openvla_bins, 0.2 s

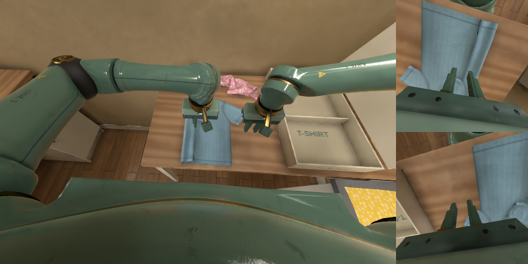R 198 -12 495, 0 46 89, -100 -5 3, 24. L 8 -30 502, 0 44 90, -100 -4 2, 26. Base. Head 3 64. Camera 532, 0 -44 -90

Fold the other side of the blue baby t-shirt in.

140 109 140 128 128 128 56 133 149 119 128 128 128 59 128 128 128 128 128
